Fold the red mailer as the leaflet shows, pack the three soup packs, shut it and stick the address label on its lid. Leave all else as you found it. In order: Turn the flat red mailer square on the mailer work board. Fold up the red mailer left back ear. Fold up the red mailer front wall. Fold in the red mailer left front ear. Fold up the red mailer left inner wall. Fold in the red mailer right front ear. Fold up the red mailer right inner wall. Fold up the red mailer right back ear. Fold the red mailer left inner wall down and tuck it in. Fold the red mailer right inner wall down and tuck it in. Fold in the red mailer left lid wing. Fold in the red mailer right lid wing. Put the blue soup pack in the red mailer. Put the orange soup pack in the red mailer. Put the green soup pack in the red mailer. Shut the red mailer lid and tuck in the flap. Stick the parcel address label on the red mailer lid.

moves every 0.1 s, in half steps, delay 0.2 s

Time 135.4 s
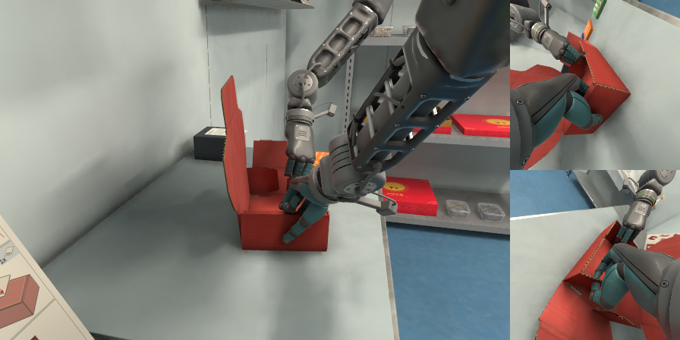C521 R524586456482598508505509401000t515535607i520549607m507545563r490543556e579471507 L516587404452588505498505400009t515465624i523442623m506442623r490457554e546477320

L502502498500500498500t506461479i499513495m499513494
Lm499513494
L502504500
L502506500t506462479
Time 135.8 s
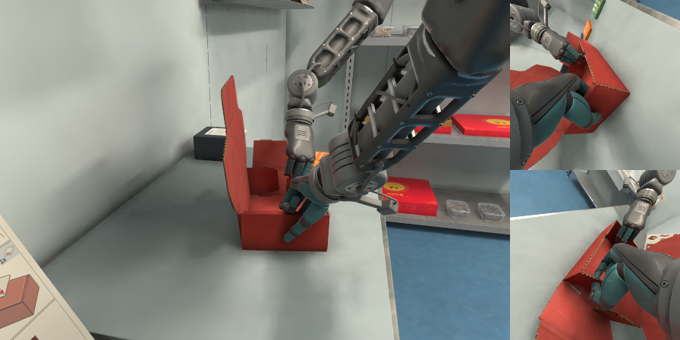C521 R524586456482598508505509401000t515535606i520549607m507545563r490543556e580471507 L517587404452588504498504400005t515463623i523443623m505443622r490456555e548476320

hold
hold
L502508500t505465481i498509496m500511494
L502512500498498498500t504469485i498506497m500508496
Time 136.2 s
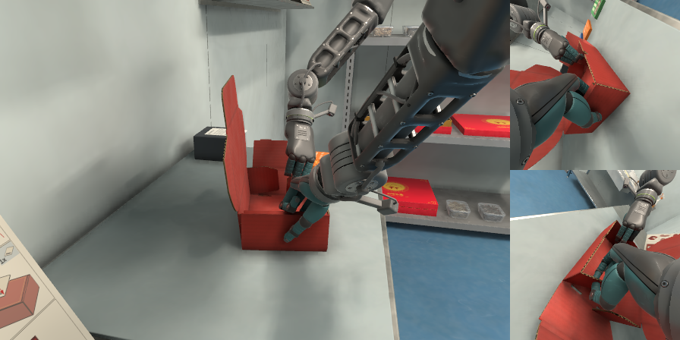C521 R524586456482598508505509401000t515535606i520549607m507545563r490543556e580470507 L517587404452588504498504400004t515462624i524444623m505444623r490456555e548476320

L502518500494498498500t504473488i498504498m500506497
L502524500494500496500t503475490i499503499m500505498
L502526500494500496500t503477491i499502499m500504498
L502526500t503478491
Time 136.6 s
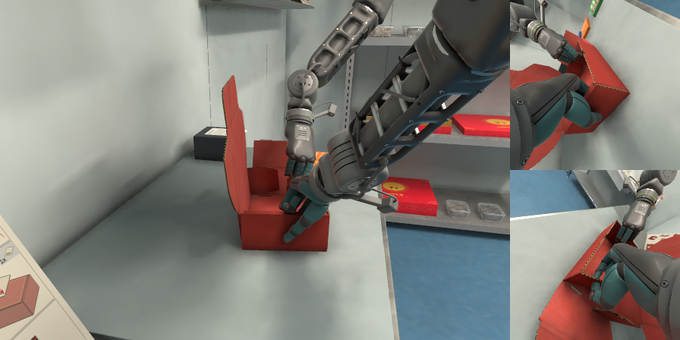C521 R524586456482598508505509401000t515535606i520549607m507545563r490543556e579470507 L516587404452588501499501400004t515463624i522444623m506443623r490456555e552476322

L504526498498500498500t503479492i500502500m500503499
Lt503480492i500501500
L504524498t503481493m500502499
hold
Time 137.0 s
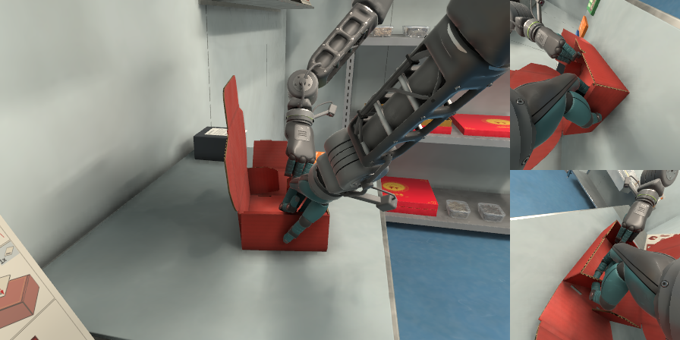C521 R524586456482598508505509401000t515535606i520549607m507545563r490543556e579470507 L516588404452588500499499400005t514463624i522443623m506443623r490457554e557475325

hold
Lt503482493
hold
Li500501500
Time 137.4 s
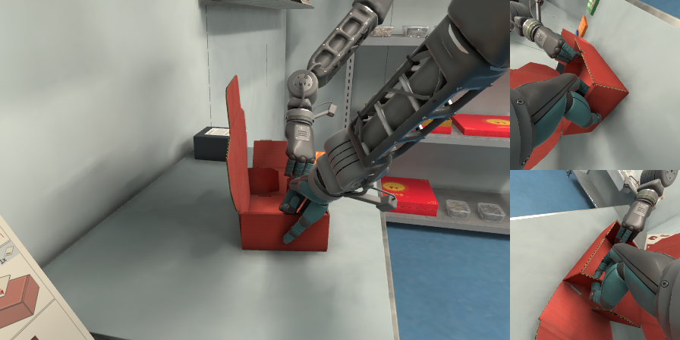C521 R524586456482598508505509401000t515535606i520549607m507545563r490543556e579471507 L516588404452588499499499400005t514463624i522443623m506443622r490457554e558475326

hold
L502516502498500498500t504477491i500504499m499505499
L526492546498506496500t506465482i499510496m499510495
L504494514488502500500t506462480i498512495m499512494
L494500492486498500500t507461478i498513494m499513493
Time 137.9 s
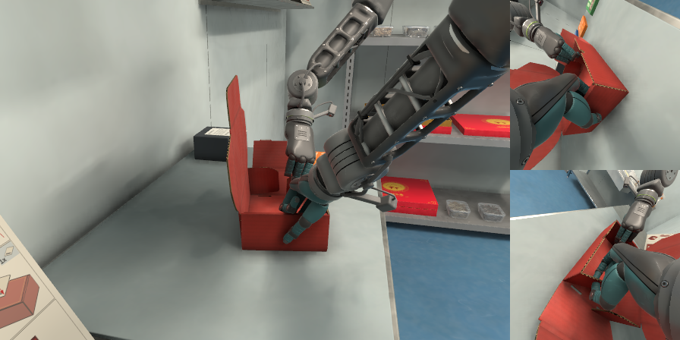C521 R524586456482598508505509401000t515535606i520549607m507545563r490543556e579471507 L516588404452588499499498400005t514463624i523443623m506443623r490457554e559475327

Rt509525482i504483487 L486506472t505463479i498515493
Lm500515492
hold
hold
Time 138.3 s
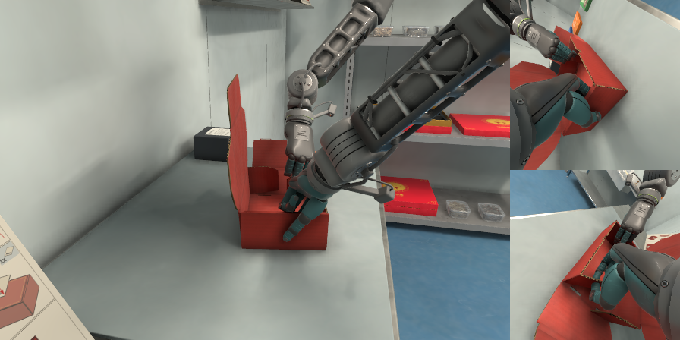C521 R523586456481598508505509401000t515535607i520549606m507545563r490543556e580471507 L516588404452588493498491400003t514461623i523442624m504442623r490457556e576471346

L502504500500500500500
hold
hold
Rt507522487i504484489
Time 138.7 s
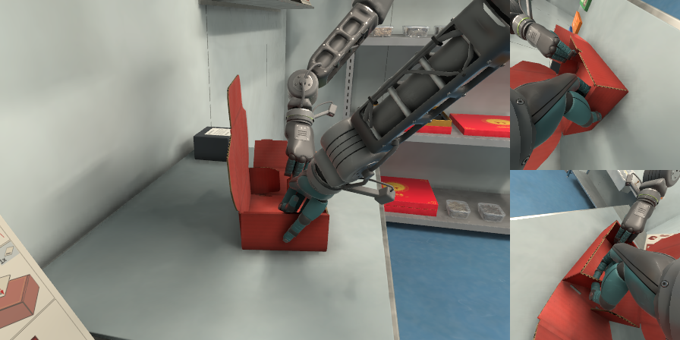C521 R524586456482598508505509401000t515535607i520549607m507545563r490543556e579470507 L516588404452587493499491400003t515461624i524443623m507443623r490457556e576471346

Rt506516492i501491499m499499503
Rt504500510i498511516m499499526r500500501
Rt500475518i499538521m497525555r500498505
Rt494458514i501552512m499551556r500498508
Rt499461506i504541501m499560534r500498508
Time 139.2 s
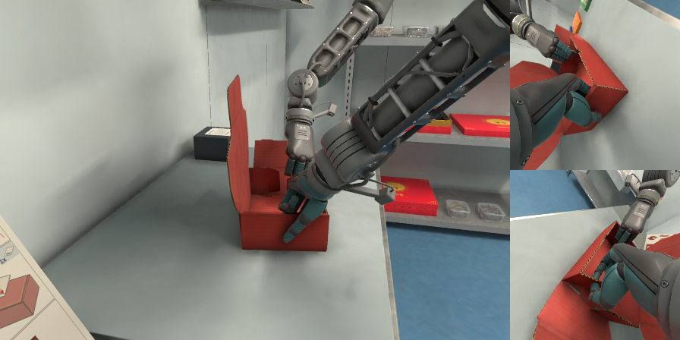C521 R524586456481598508505509401000t517535610i519550613m506542570r490543556e580470507 L516588404452587493499491400003t515461624i524443623m507443623r490457556e575471345

Rt500478499i505521497m502541509
Rt502489498i504508498m502519500
Rr500500501
R500494500t499508501i501493501m501493500
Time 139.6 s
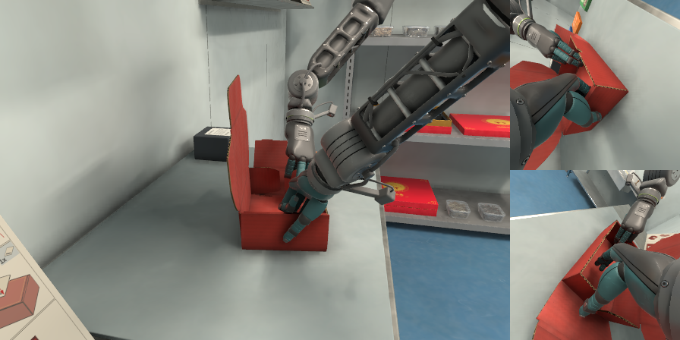C521 R524586456481598508505509401094t515492624i522603625m505600626r490540565e580471507 L516588404452587493499491400003t515461624i524443623m507443623r490457556e575471345

R500466500t500515501i500488501m500488500 L504508500
R498434506498502498500t500514501i500487501m500489500 L504510500
R488408520494508486500t500503500i500496500m500491500 L504512498
R478396538488514476500t500502500i500497500m500496500e516464538 L502514498
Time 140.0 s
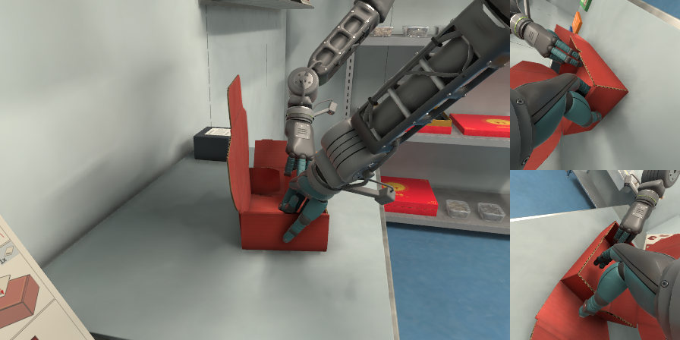C521 R524583456481598508505509401086t515497625i524597626m507599626r490540566e581469507 L516588404452587493499491400003t514461624i524443623m507443623r490457556e575471345

R477402564484514476500t500501500i500502500m500501500 Lt506462478i497513494m498514493
R485420588482510480500t500512500i500497500m500497499r500500499e497462578
R495456596472504488500t500501500m500498500r500500501e489468572
R501488596464502496500t500511500i500494500m500492499r500500499e478478564
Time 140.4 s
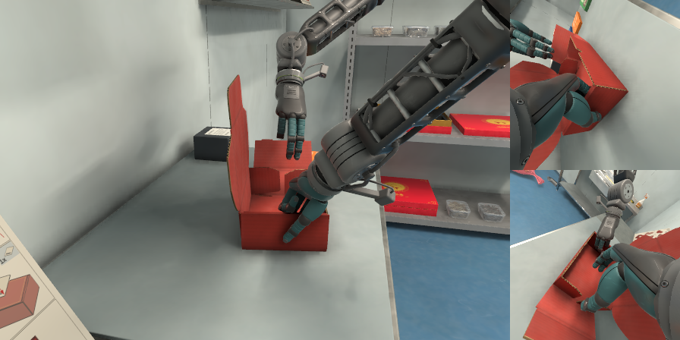C521 R521563463495600501498501400074t515503625i524592626m506592626r490540566e585460515 L516588404452587493499491400003t514461624i523443623m507443622r490457556e575472344

R503508596458500500500t500495499i500499499m500499500r500500501e470496552
R503524590452500500500m500501500e460528532 L502512498
R501536582446500502500i500502500e448556516
R499542574444502502500e432572509 L502510498
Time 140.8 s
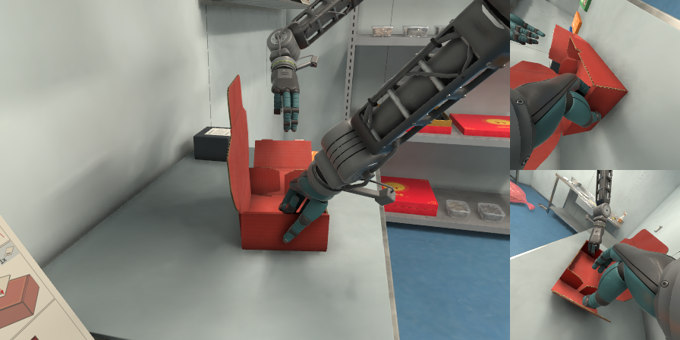C521 R521557482499597477496477403061t515511625i524587626m506586625r490540566e582455528 L516588404452587493499491400003t514461624i523443623m506443622r490456555e575471345

R498544558452502502500e424574501
R500548540462500500500r500500499e420572493
R502550530468498500500
R500554520474498500500 L502512500
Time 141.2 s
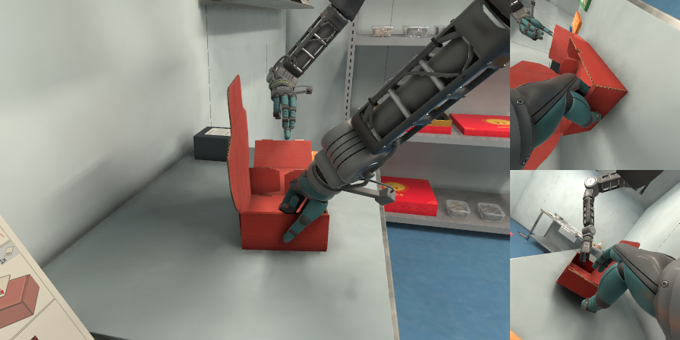C521 R521565496496580441496441420070t515504624i524590626m506589625r490540567e568469530 L516588404452587493499491400003t514461624i523443623m506443622r490456555e575471345

R500558502482498500500
R502554482488498498500
R502526466492498498500
R500498452494498498500
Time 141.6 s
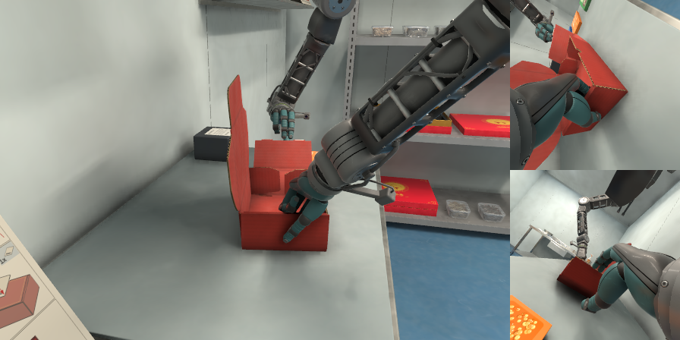C521 R521575499495566425497425434070t515504624i524590626m506589625r490540566e548484527 L516588404452587493499491400003t514461624i523443623m506443622r490456555e575471345

R504486446494498498500
R500484444494500500500
R498486444494500500500
R498492442494500500500
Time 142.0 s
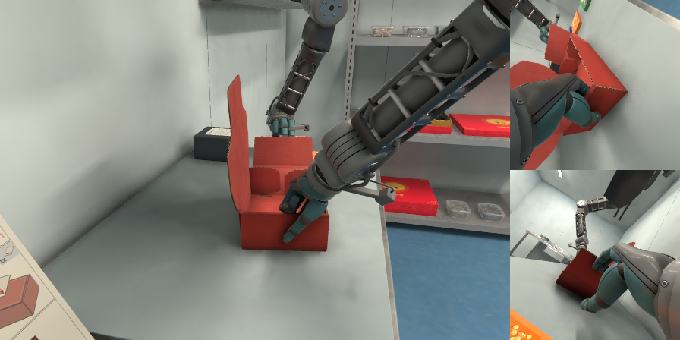C521 R521577489496561421497421439070t515504624i524589626m506589625r490540566e546487522 L516588404452587493499491400003t514461624i523443623m506443622r490456555e575471345

R498496440
R500502442498502500500
R500508442
R498514444502500500500e504510468
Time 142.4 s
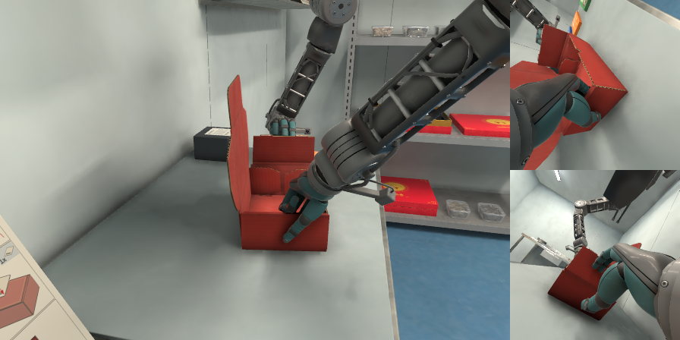C521 R520575477496558419498419442070t515504624i524589626m506589625r490540566e550487518 L516588404452587493499491400003t514461624i523443623m506443622r490456555e575471345

R498516446514498500500e522500474
R498516452524500500500
R500510474518500500500
L502510498
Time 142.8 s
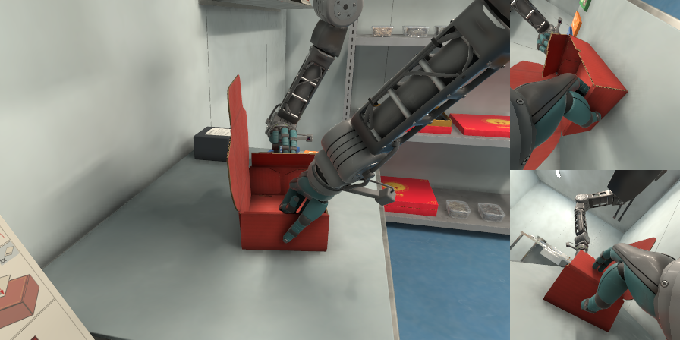C521 R519578464497561421497421439071t515504624i524590626m507590625r490540566e552488512 L516588404452587493499491400003t514461624i523443623m506443622r490456555e575471345

hold
hold
R504504492514502508500t500509500i500501499
R508506486528502516500t500514501i500501500m499500500 L502512500
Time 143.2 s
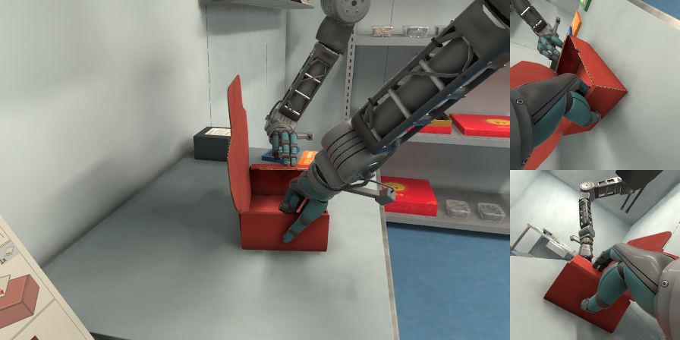C521 R519579461497567425497425433071t515504624i524590626m507590625r490540566e556487512 L516588404452587493499491400003t514461624i523443623m506443622r490456555e575471345

R510506488530502520500t500514500
R506506496526504524500t500502500i500496500m500497500
R506506498524504524500t500502500i500493500m501495500r500500499
R508506498522504520500t499502500i500491500m500494500r500500498 L502512498
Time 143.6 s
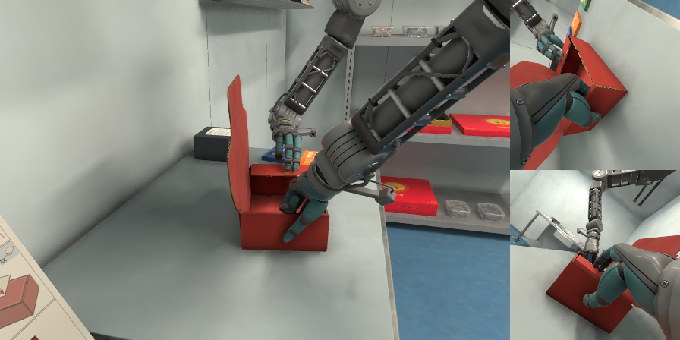C521 R520580460489577437503437423062t515515625i523592625m506590625r490540566e564482512 L516588404452587493499491400003t514461624i523443623m506443622r490456555e575471345

R506508500524506522500t500504500
R506508500526508524500t500505499i500494500m500496499
R506508498528510522500t500505499i500495500m500496499r500500499
R504506498526510520500t500504499i501495500m500496500e532472490
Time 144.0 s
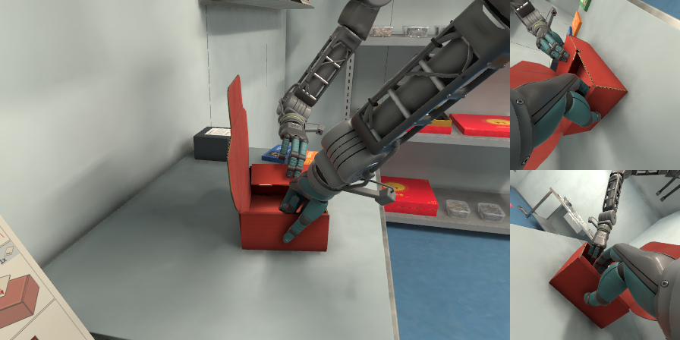C521 R520582460474583451509452413053t515517624i523585625m506584625r490540564e572477509 L516588404452587493499491400003t514461624i523443623m506443622r490456555e575471345

R502504500520508516500t500503500i501495500m500497500
R500502502510504508500t500503500m500497500e510490502
R500502500t500503500i500496500
Rt500504500i500496500m500497500
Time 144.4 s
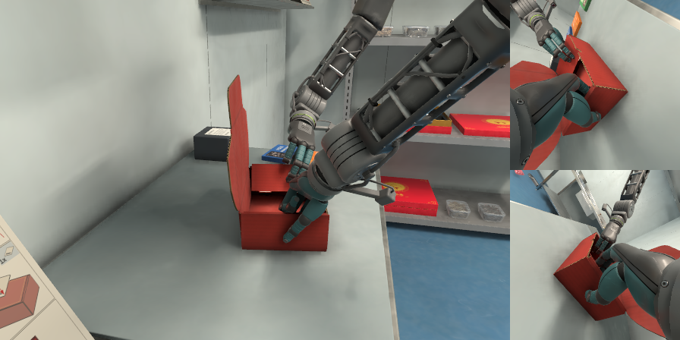C521 R521583460459586469509470405043t515522623i524581625m506580625r490540563e579472506 L516588404452587493499491400003t514461624i523443623m506443622r490456555e575471345

Ri500495500
Rt500504500m500498500
R500500500t500505499i500495500m500497500
Rt501507499i499495500m500497500r500501499
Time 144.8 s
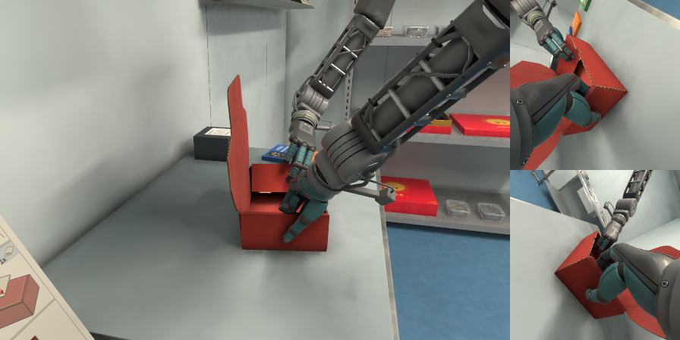C521 R521584460458586470508471405038t515524624i524578625m506577624r490540563e579471507 L516588404452587493499491400003t514461624i523443623m506443622r490456555e575471345

R500502500506502504500t501508498i499494499m500497499
R500504500514506510500t501510498i499493499m500497500r500501498e514488490
R502502500512506508500t501510498i500493499m500497500r500500498
R502500500506502504500t500510498i500494499m500497500r500500497
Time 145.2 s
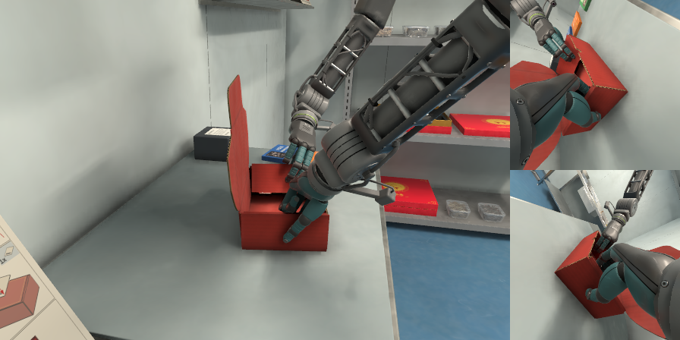C521 R521584460457586472508473404034t516526624i524576625m506573624r490541562e580471506 L516588404452587493499491400003t514461624i523443623m506443622r490456555e575471345

Rt500506499i500496500m500499500
Rt500503500r500501497
hold
R500506500502502500500t502516496i499492499m500495499r500501500
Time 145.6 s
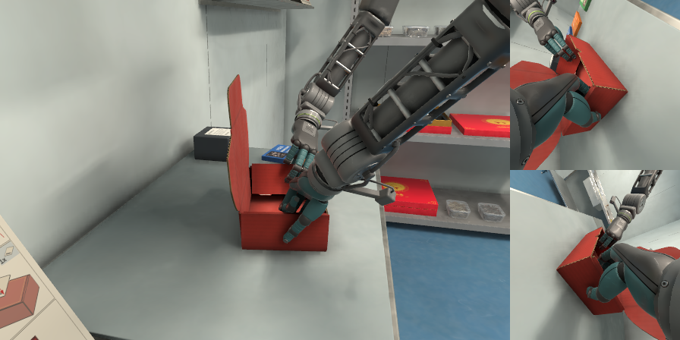C521 R521584461453586478507479402028t515529623i524573625m506570624r490541559e581469505 L516588404452587493499491400003t514461624i523443623m506443622r490456555e575471345

R498512500506504500500t502518494i499492498r500500501
R498516502512506500500t502519494i499490498m500493498
R498516498514508500500t503517495i499491498m500495499
R498518498516508500500i499491498m500495498
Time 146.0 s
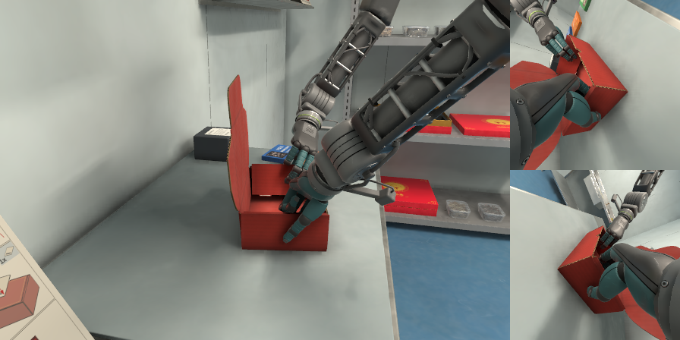C521 R521585461453586481505481402021t514532623i523570625m506567623r490542558e581469504 L516588404452587493499491400003t514461624i523443623m506443622r490456555e575471345

R496518500516508498500t505516495i499491498m500495499 L502510498
R496518502512506498500t504517494
R496520504510506500500t504518493i499491498m500494499
R496522508508504500500t504519493i499491498
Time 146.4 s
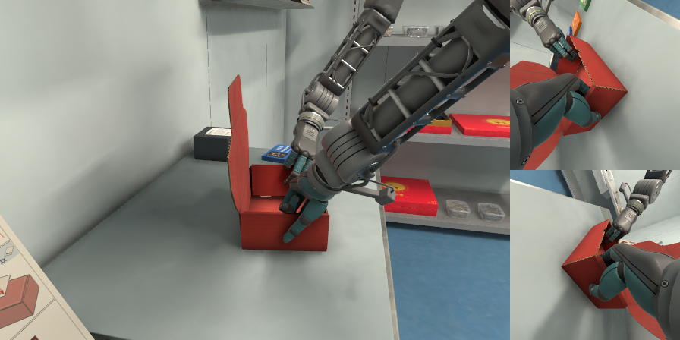C521 R521587462453588493500492400014t513536622i523566624m506564622r490542558e583468502 L516588404452587493499491400003t514461624i523443623m506443622r490456555e575471345

R496522510506502500500t505520493i499491498m500494498
R496522512504502500500t505520492i499491498
Rt505521492m500494498r500499501
R496520512t505522491i499491497
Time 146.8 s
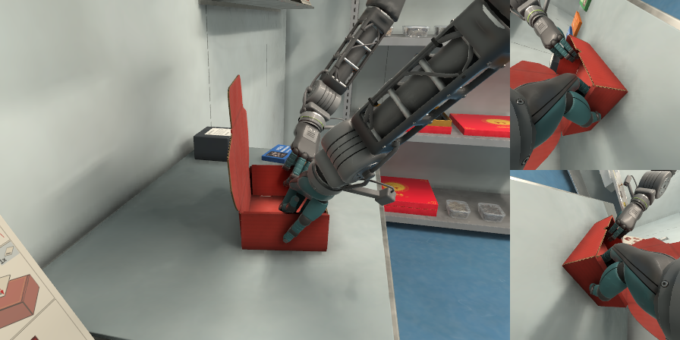C521 R521587462453588498498497400010t513537621i523563624m506562622r490544557e584467500 L516588404452587493499491400003t514461624i523443623m506443622r490456555e575471345

Ri499490497m499493498
Rt505523489m499493497
Rt506524489i499489497m499492497
R496522512t506525488i499489496r500499500
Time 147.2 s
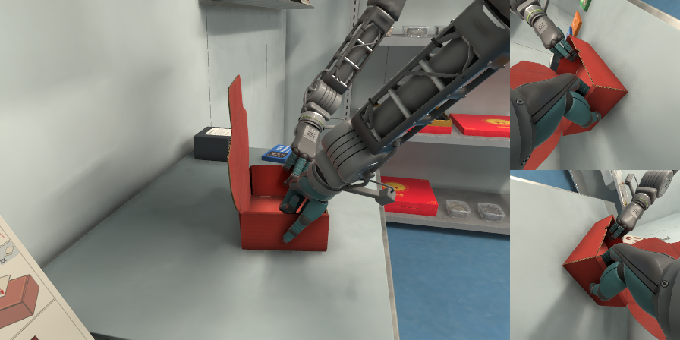C521 R521587462452588499497498400009t513538622i523563624m506562622r489544557e584467500 L516588404452587493499491400003t514461624i523443623m506443622r490456555e575471345

R496524512502500498500t505521491i499491497m500494498r500499499
R496526512504500498500t504515494i499494498m500497499
R496528512506502500500t504511496i499497499m500499500
R496528512506502500500t504509498i499498500m500501501 L502512498
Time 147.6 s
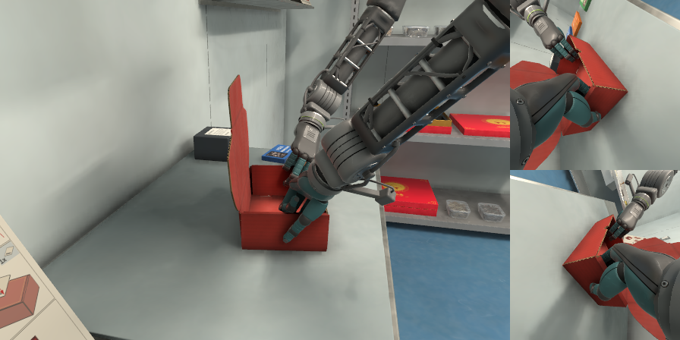C521 R521587462453588500497498400009t513538621i523562624m506561622r489544557e584467500 L516588404452587493499491400003t514461624i523443623m506443622r490456555e575471345

Rt503507498i499500500m500502501
R498526514t502507499m500502501
R500528516t502506498i501500500
R500528516i501500500m500502500
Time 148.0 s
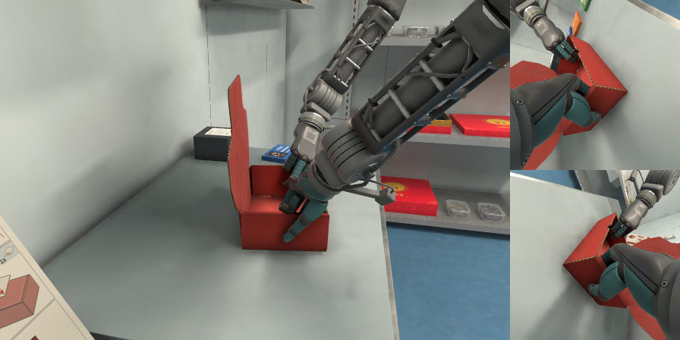C521 R520588462452588503497502400012t514536622i523563624m506562623r489543554e584467500 L516588404452587493499491400003t514461624i523443623m506443622r490456555e575472345

Rt502506498
Rm500501500
Rt501506499
Ri500499500
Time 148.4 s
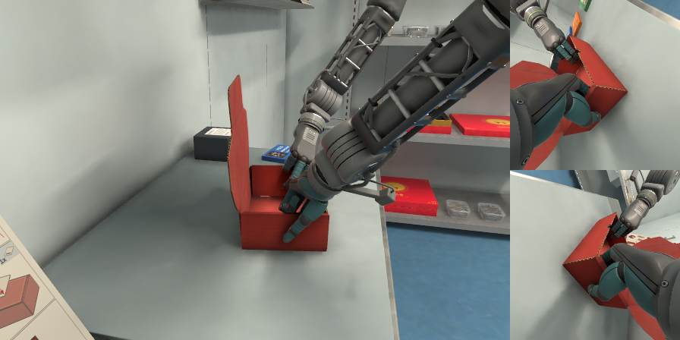C521 R520588462452588503497502400016t514534623i523565624m506564623r489543553e584467499 L516588404452587493499491400003t514461624i523443623m506443622r490456555e575472345

Rt502507498i500498500
R500516518502500498500t503519493i499492498m500494498r501500504
R500508520504500498500t505532485i498485495m500488495
R500506518t505533483i498484494m500487494r501500503
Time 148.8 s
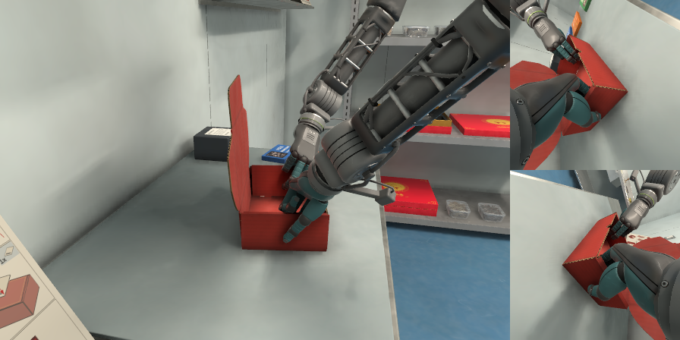C521 R520588462452588503497502400016t515534623i524565625m506565623r489543553e584467499 L516588404452587493499491400003t514461624i523443623m506443622r490456555e575472345

R500510516t505533482i498484494m499488495
Rt505533482m499488495r500499500
Rt505534482i498485495m499488495
Rt505535481
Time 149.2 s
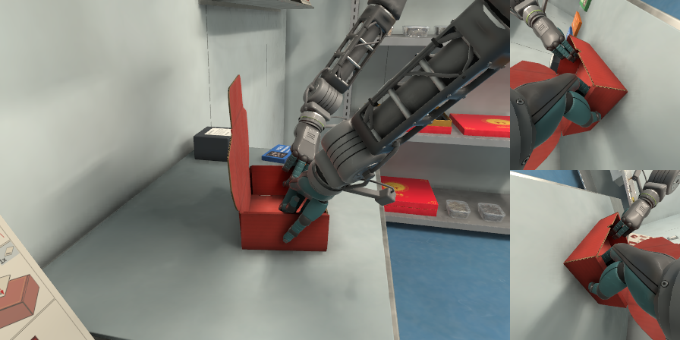C521 R520587462452588505497505400006t515539622i523560623m506559622r490544556e585466500 L516588404452587493499491400003t514461623i523443623m506443622r490456555e575472345

Rm499488495
Ri498485494
hold
hold
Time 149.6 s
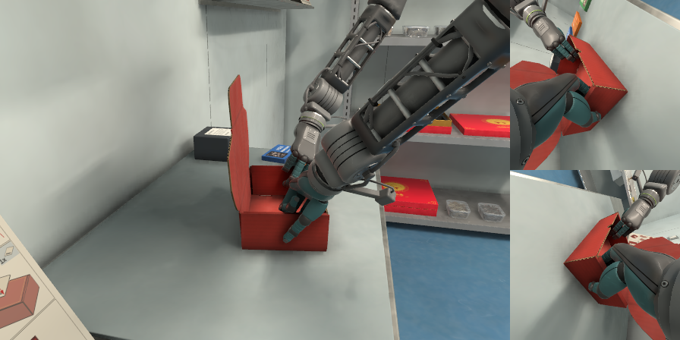C521 R520587462452588506497505400005t515539623i523559624m506558622r489544556e585466500 L516588404452587493499491400003t514461623i523443623m506443622r490456555e575472345

Rt505532483i497487495m500490495
R498516514t504527487i497490496m500492496
R498522514500502498500t503524489i498492497m501494497
R498526514502502498500t503521491i499493497m500495498
R498528516t503520492i499494498m500497498
